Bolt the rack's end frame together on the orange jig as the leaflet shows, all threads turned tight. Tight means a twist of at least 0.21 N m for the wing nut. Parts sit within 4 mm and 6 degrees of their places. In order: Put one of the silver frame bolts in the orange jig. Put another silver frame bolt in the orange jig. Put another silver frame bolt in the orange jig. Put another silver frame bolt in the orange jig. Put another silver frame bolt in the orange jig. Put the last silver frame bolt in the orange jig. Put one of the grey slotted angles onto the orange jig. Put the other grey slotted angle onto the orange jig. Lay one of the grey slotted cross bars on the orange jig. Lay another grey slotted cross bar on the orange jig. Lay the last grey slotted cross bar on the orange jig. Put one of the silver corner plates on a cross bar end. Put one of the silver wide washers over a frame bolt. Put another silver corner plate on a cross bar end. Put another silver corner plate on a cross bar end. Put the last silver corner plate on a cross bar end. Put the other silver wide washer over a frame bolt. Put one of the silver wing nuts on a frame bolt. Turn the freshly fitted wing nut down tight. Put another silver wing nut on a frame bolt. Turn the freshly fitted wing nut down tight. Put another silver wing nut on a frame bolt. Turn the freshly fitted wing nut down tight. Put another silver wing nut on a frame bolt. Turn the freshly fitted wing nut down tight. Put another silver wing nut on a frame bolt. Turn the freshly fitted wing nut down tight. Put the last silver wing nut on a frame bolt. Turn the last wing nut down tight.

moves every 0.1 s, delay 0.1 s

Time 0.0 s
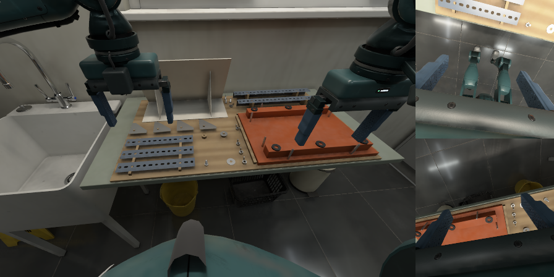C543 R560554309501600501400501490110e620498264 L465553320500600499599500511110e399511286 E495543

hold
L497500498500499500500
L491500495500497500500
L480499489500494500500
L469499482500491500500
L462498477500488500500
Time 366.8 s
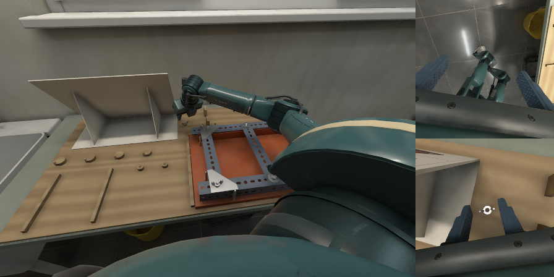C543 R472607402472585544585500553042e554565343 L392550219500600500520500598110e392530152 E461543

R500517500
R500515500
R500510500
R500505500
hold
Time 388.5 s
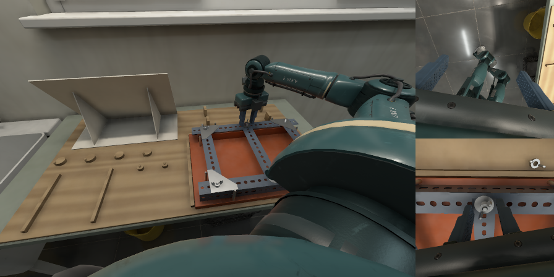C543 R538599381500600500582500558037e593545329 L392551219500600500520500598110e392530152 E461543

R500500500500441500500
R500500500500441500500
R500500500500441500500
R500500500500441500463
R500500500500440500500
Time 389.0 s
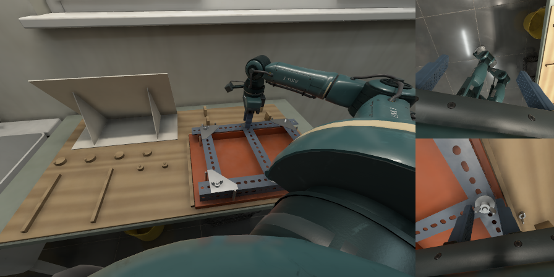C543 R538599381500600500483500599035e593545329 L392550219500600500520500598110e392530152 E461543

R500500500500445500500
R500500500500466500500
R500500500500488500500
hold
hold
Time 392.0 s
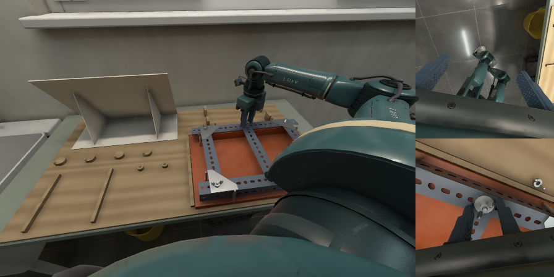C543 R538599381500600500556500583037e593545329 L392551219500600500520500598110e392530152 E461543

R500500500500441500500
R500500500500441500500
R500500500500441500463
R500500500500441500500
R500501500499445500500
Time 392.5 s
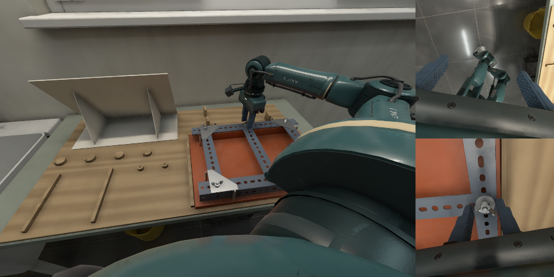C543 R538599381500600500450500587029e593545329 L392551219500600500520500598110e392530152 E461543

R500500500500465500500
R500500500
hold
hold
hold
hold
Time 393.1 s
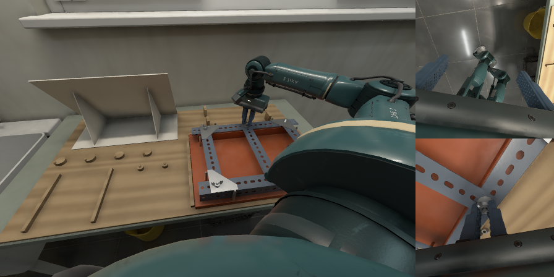C543 R538599381500600500419500559014e593546329 L392551219500600500520500598110e392530152 E461543

R500500500500525500500e500497501
R500500500500550500500
R500500500500558500500
R500500500500559500500
R500500500500559500500
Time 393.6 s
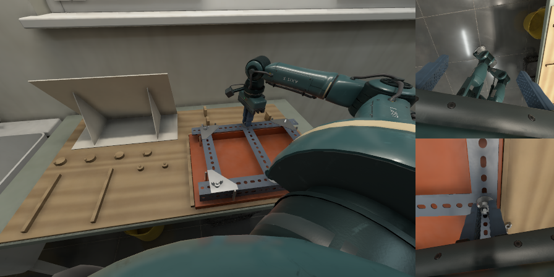C543 R538599381500600500488500599014e593545329 L392551219500600500520500598110e392530152 E461543

R500500500500559500500
R500500500500559499500
R500500500500559499500
R500500499500560500500
R500500499500560500500
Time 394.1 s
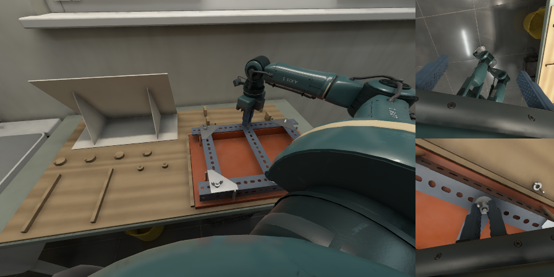C543 R538599381500600500584500554014e593545329 L392551219500600500520500598110e392530152 E461543

R500500499500559500500
R500500499500559500500
R500500499499559500500
R500500499499554500523
R500500499500527500500
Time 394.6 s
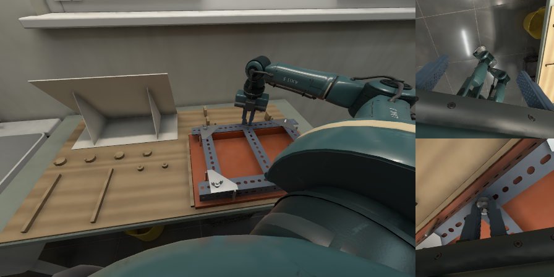C543 R538599381500600500587500450019e593545329 L392551219500600500520500598110e392530152 E461543

R500500500500495500500
R500500501500468500500
R500500500500450500500
R500500500500442500500
R500500500500441500500
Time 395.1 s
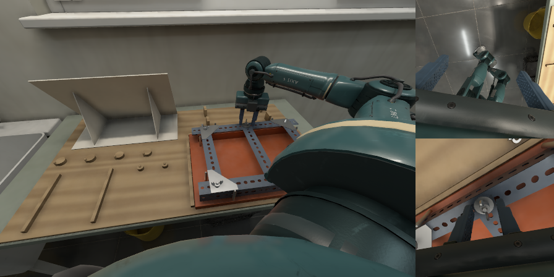C543 R538599381500600500600500509037e593546329 L392551219500600500520500598110e392530152 E461543

R500500500500441500500
R500500500500441500500e500497501
R500500500500441500500
R500499500500441500500
R500500500500441500500
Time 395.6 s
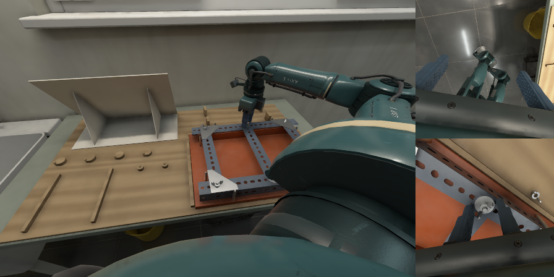C543 R538599381500600500536500593037e593545329 L392551219500600500520500598110e392530152 E461543

R500500500500440500500
R500500500499441500500
R500500500499441500463
R500500500500441500500
R500500500500445501500
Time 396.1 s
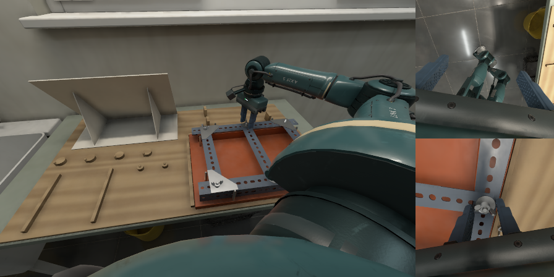C543 R538599381500600500431500573027e593545329 L392551219500600500520500598110e392530152 E461543

R500500500500466500500
R500500500500488500500
hold
hold
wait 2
R500500500500525500500
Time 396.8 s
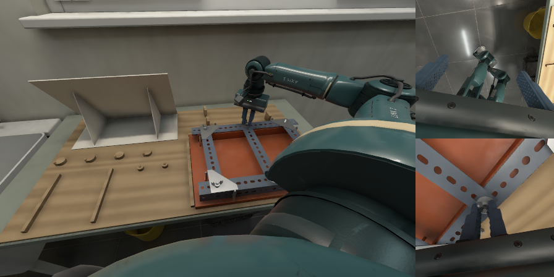C543 R538599381500600500412500548014e593545329 L392551219500600500520500598110e392530152 E461543

R500501500500550500500
R500501500500558500500
R500501500500559500500
R500501500500559500500
R500501500500559500500
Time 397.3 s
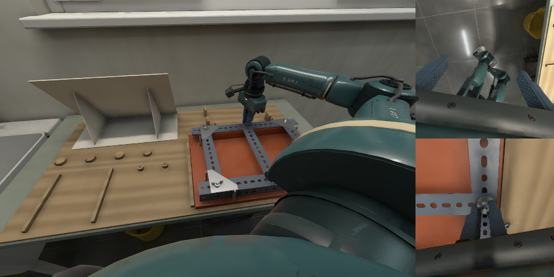C543 R538599381500600500486500599014e593545329 L392551219500600500520500598110e392530152 E461543

R500501500500560500500
R500501500500559500500
R500501500500559499500
R500501500500559499500
R500501499500559500500e500497501
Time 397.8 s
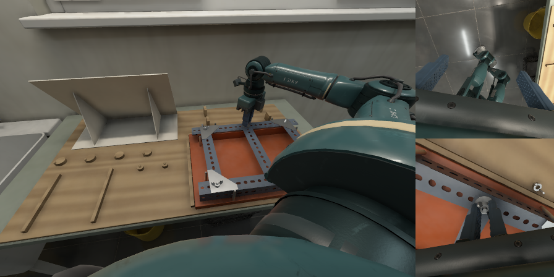C543 R538599381500600500583500556014e593546329 L392551219500600500520500598110e392530152 E461543

R500501499500560500500
R500501499500559500500
R500501499500554500523
R500501499499527500500
R500500500499496500500
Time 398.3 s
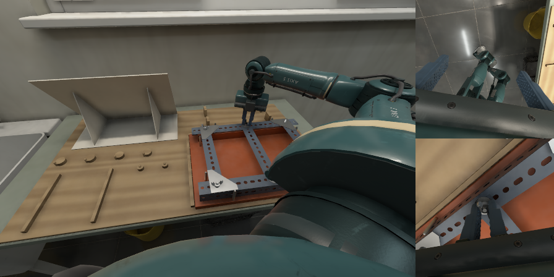C543 R538600381500600501591500458021e593545329 L392551219500600500520500598110e392530152 E461543

R500499501500468500500
R500499500500449500500
R500500500500442500500
R500500500500441500500
R500500500500441500500
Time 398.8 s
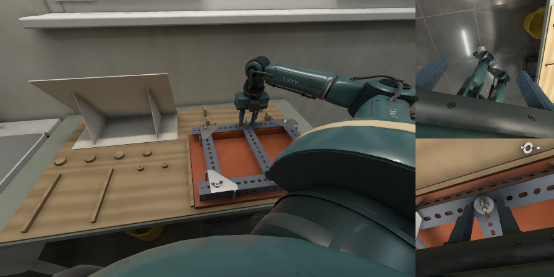C543 R538599381500600500595500532037e593545329 L392551219500600500520500598110e392530152 E461543

R500500500500441500500
R500500500500441501500
R500500500500441501500
R500500500500441500500
R500500500500441500500
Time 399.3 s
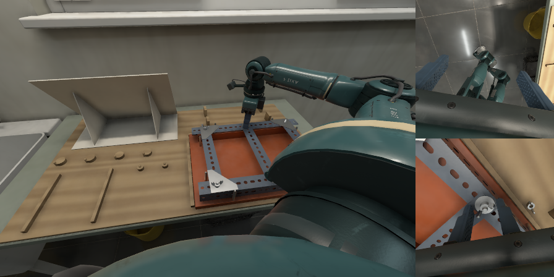C543 R538599381500600500512500599037e593545329 L392551219500600500520500598110e392530152 E461543

R500500500500441500500
R500500500500441500463
R500500500500441500500
R500500500500445500500
R500500500500465500500
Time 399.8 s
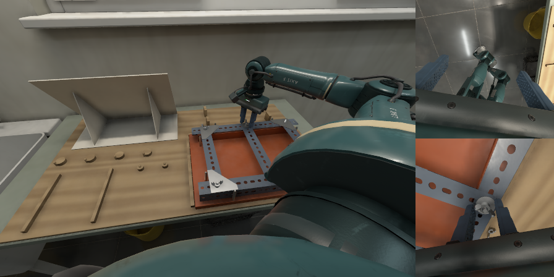C543 R538599381500600500416500555022e593545329 L392551219500600500520500598110e392530152 E461543

hold
hold
hold
hold
hold
R500500500500522500500
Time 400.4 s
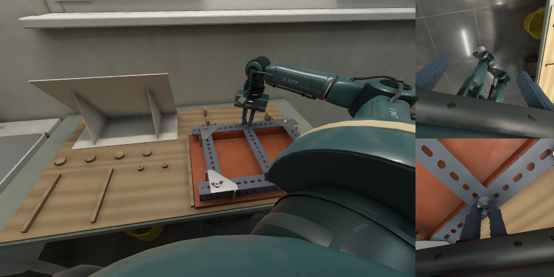C543 R538599381500600500407500537014e593545329 L392551219500600500520500598110e392530152 E461543

R500500500500545500500
R500500500500553500500e500498501
R500500500500553500500
R500500500500553500500
R500500500500553500500
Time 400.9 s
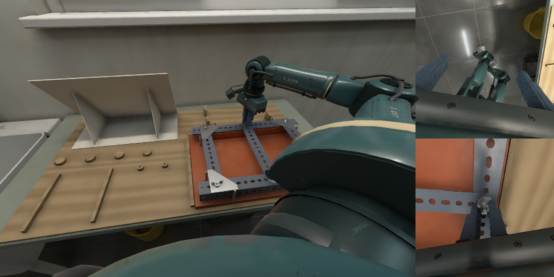C543 R538599381500600500474500597014e593545329 L392550219500600500520500598110e392530152 E461543

R500500500500554500500
R500500500500554500500
R500501500499553500500
R500501499499553500500
R500501499500554499500
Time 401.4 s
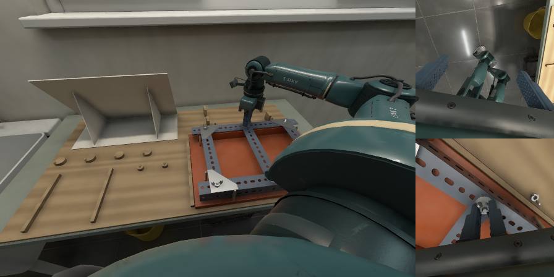C543 R538599381500600500568500573014e593545329 L392550219500600500520500598110e392530152 E461543

R500501499500553499500
R500501499500553500500
R500501499500553500500
R500501499499553500500
R500501499499553500500
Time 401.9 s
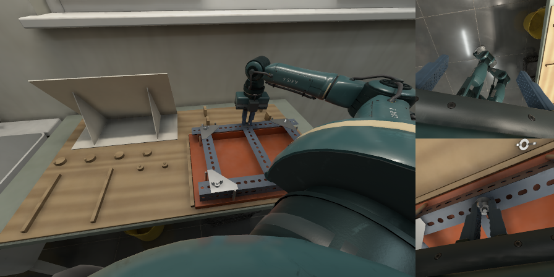C543 R538599381500600500598500481014e593546329 L392550219500600500520500598110e392530152 E461543

R500501499500554500500
R500501499500554500500e500497501
R500501499500553500500
R499501499500552500500
R499501499500547500500
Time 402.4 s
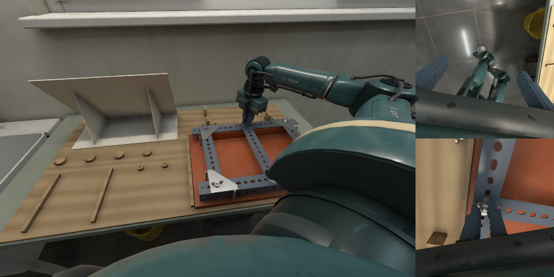C543 R539599381500600501537500407014e593545329 L392550219500600500520500598110e392530152 E461543

R499501499500540500500
R499501500500532500500
R500501500499525500500
R500501500499515500500
hold
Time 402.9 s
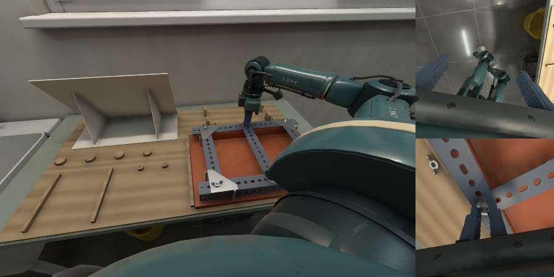C543 R539599381501600500486500401014e593545329 L392551219500600500520500598110e392530152 E461543

hold
R500501500500501501514
hold
R500500500500501500500
hold
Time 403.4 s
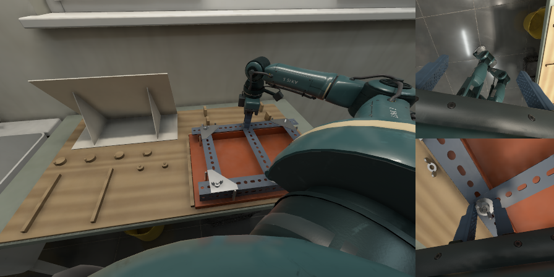C543 R539600381500600500485500401028e593545329 L392550219500600500520500598110e392530152 E461543

hold
hold
R500493501500499500500
R502485502500495500514
R507482506500485500500
R512484510500475500500
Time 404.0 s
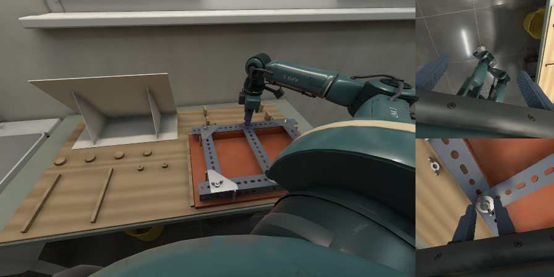C543 R539595381500600500491500400037e593545329 L392550219500600500520500598110e392530152 E461543

R514489512500470500500
R515493513500467500500
R515497513500466500500
R515499513500467500500
R515501513500467500500
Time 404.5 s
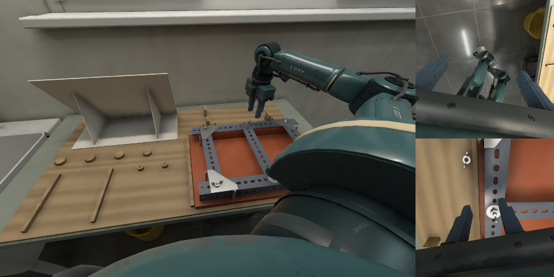C543 R547591388500600500548500412042e593544329 L392550219500600500520500598110e392530152 E461543

R515501512500466500500
R515502512500466500500
R515503513500467500500
R515505513500468500500
R514506511501471500500
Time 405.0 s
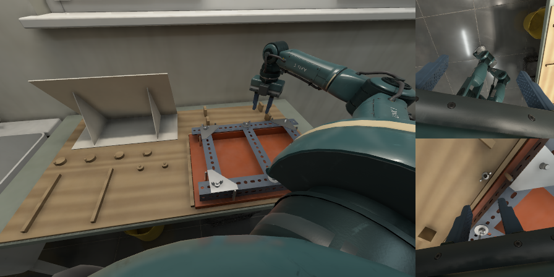C543 R555592395500600500591500458042e591545330 L392550219500600500520499598110e392530152 E461543

R510507508501479500500
R506507504500487500500
R502505502500493500500
hold
hold
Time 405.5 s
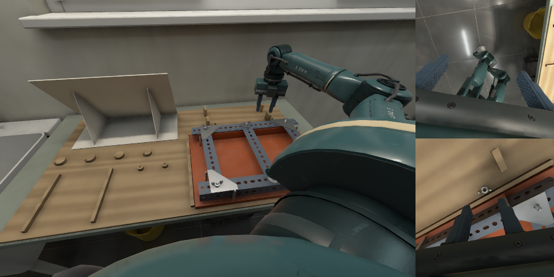C543 R559595398499600500599501486042e591546331 L392550219500600500520500598110e392530152 E461543

hold
R500505500
R500512500
R500523499
R500530499
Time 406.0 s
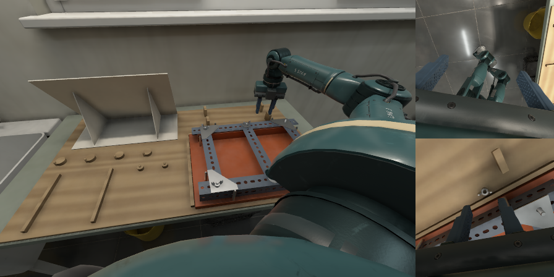C543 R559600398500600500599500485042e591547330 L392551219500600500520499598110e392530152 E461543

R500529500
R500525500
R500519500
R500512500
R500506500
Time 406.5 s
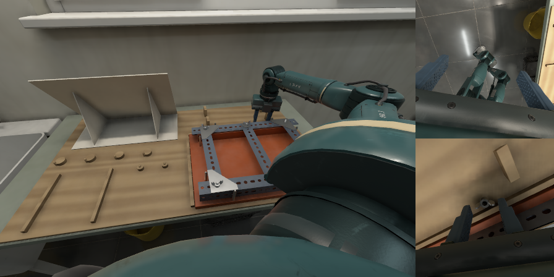C543 R559613398500600500599500485042e590549331 L392550219500600500520500598110e392530152 E461543

hold
hold
R500500500500500500460
R500500500500500500460
R500500500500500500463
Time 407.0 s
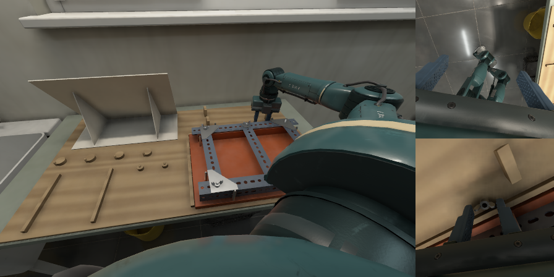C543 R559613398500600500599500485032e590549331 L392550219500600500520500598110e392530152 E461543

hold
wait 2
R500494500
R500486500
R500473501
R501463500500499500500
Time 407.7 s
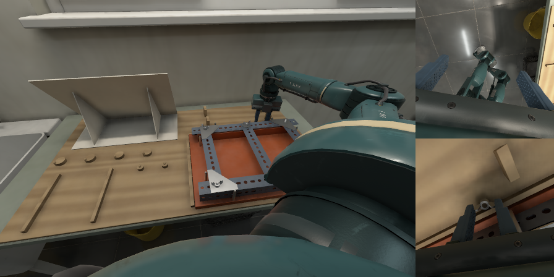C543 R559609398500600500599500485031e591548330 L392550219500600500520500598110e392530152 E461543

R506458497500493500500
R512458493500486499500
R520468489499479499500
R525479486499473500500
R527488484499470500500
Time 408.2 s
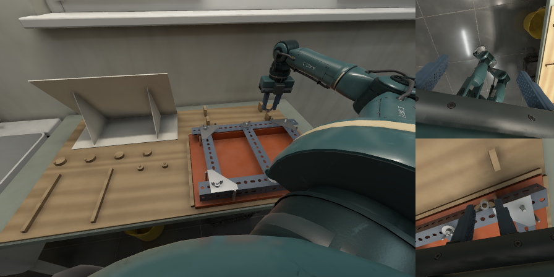C543 R566589395500600500599500511031e597540325 L392551219500600500520500598110e392530152 E461543

R527493484499471500500
R525497486500472500500e516486481
R522501488500475500500e512488483
R515504491500483500500e508491488
R509506494499490500500
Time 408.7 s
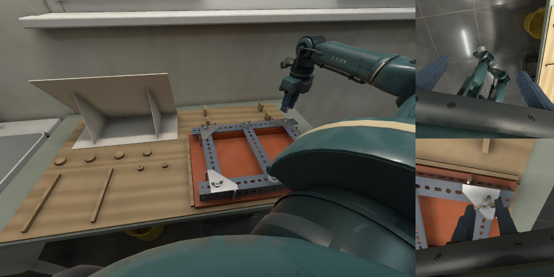C543 R579587387500600500582500558031e605532316 L392551219500600500520500598110e392530152 E461543

R504504498
R501502500500499500500
hold
hold
R500505501
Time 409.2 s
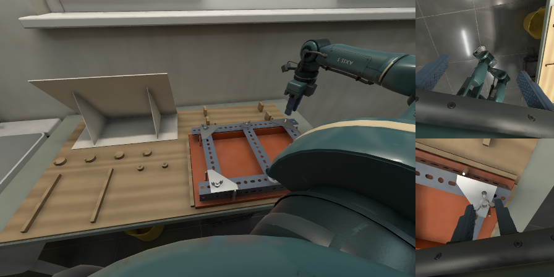C543 R580588386500600500578500563031e605532316 L392550219500600500520500598110e392530152 E461543

R499510502
R498512502
R498511501
R499508500
R499506500
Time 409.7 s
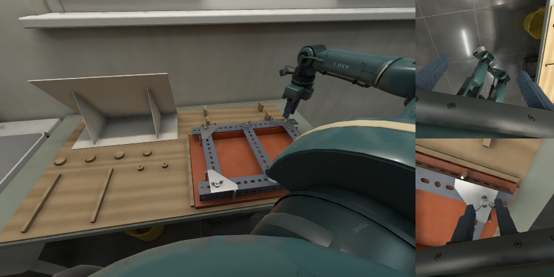C543 R580593387500600500578500562031e604532317 L392550219500600500520500598110e392530152 E461543

hold
R500501500
hold
hold
R500502500
R500504500
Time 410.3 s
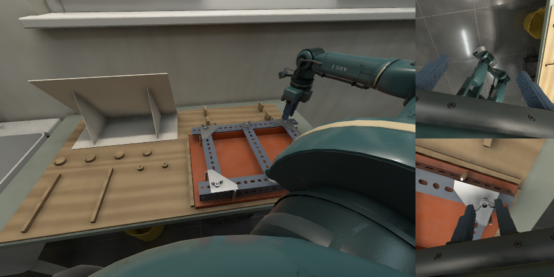C543 R580595387500600500578500562031e604533317 L392550219500600500520500598110e392530152 E461543

R500504500
R500503500500504500500
R500501500500524500500
R500501500500547500500
R500501500500557500500
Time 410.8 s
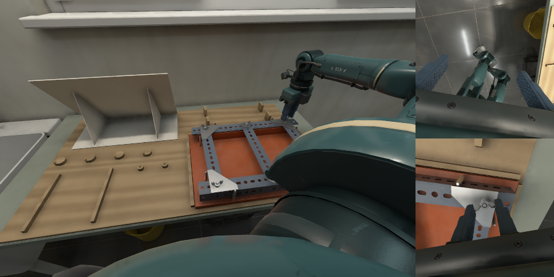C543 R580596387500600500595500531031e604532317 L392550219500600500520500598110e392530152 E461543

R500501500500559500500
R500501500501559500500
R500501500500560499500
R500501500500560500500
R501501500500559500500
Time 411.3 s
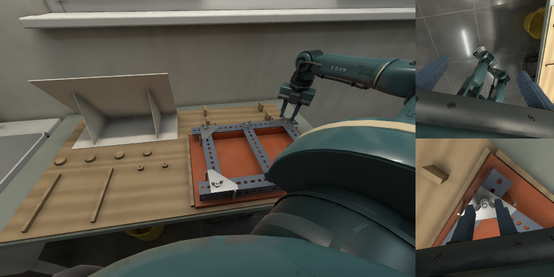C543 R580596387500600500569500427031e604532317 L392551219500600500520500598110e392530152 E461543

R501501500500559499500e500503501
R501502500500554499510
R501502500500527500508
R501503500500496500500
R499502501500471500500
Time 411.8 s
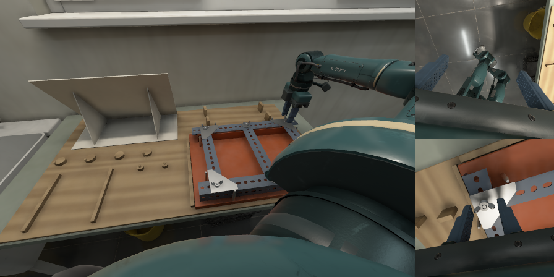C543 R580597387500600500512500401039e604532317 L392551219500600500520500598110e392530152 E461543

R499502500499455500500
R500501500499449500500
R500501500500449500500
R500502500500449500500
R500502500500449500460
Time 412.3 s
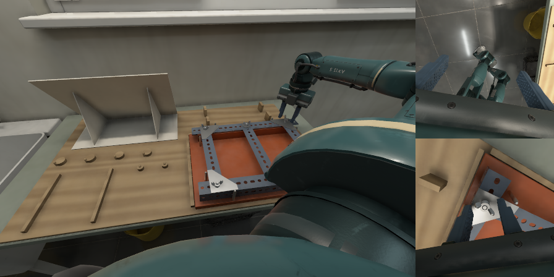C543 R580598387500600500586500449039e604532317 L392551219500600500520500598110e392530152 E461543

R500501500500449500500
R500501500500452500500
R500501500500470500500
hold
hold
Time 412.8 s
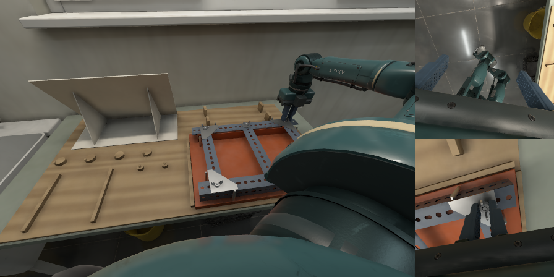C543 R580598387500600500599500512014e604532317 L392551219500600500520500598110e392530152 E461543

R500500500500500500500
hold
R500500500500504500500
R500500500500525500500e500503501
R500500500500547500500
R500500500500557500500
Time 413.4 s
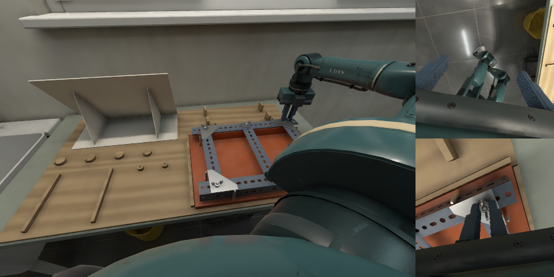C543 R580598387500600500597500476014e604533317 L392551219500600500520500598110e392530152 E461543

R500500500500559500500
R500500500501559500500
R500500500501559500500
R500500500500560500500
R500500500500555500522
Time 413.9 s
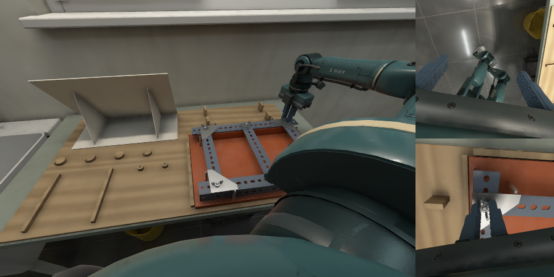C543 R580598387500600500521500402014e604532317 L392550219500600500520500598110e392530152 E461543

R500500500500527500500
R500500500500495500500
R500501500500468500500e501505500
R500501500500449500500
R499500500500442500500
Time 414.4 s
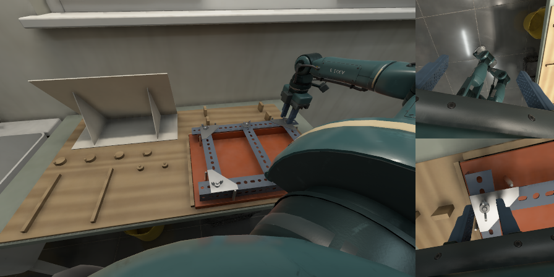C543 R580598387500600500539500408036e604533317 L392550219500600500520500598110e392530152 E461543

R500500500499441500500
R500500500499441500500
R500500500500441500500
R500499500500441500500
R500499500500441500500
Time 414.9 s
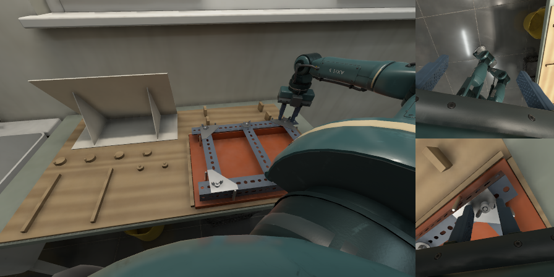C543 R580598387500600500600500495036e604533317 L392550219500600500520500598110e392530152 E461543

R500500500500441500500
R501501500500441500500
R500500500499441500500
R500500500499441500463
R500500500499440501500
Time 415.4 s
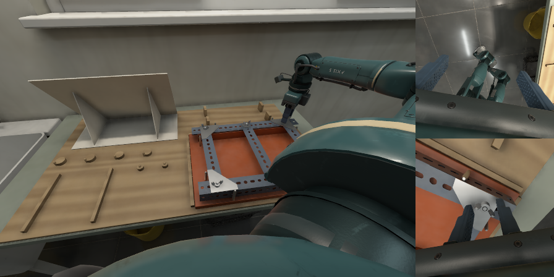C543 R580598387500600500548500587036e604532317 L392550219500600500520500598110e392530152 E461543

R500500500500445501500
R500500500500466500500e501502499
R500500500500488500500
hold
hold
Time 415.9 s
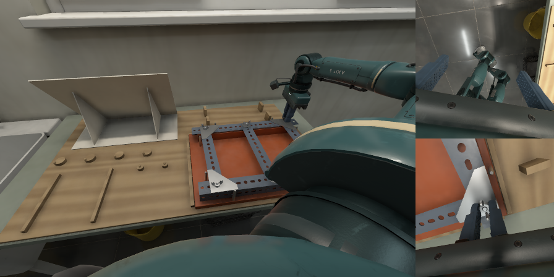C543 R580598387500600500497500600014e604533317 L392550219500600500520500598110e392530152 E461543

hold
hold
R500500500500525500500
R500500500500550500500
R500500500500558500500
R500500500500559499500
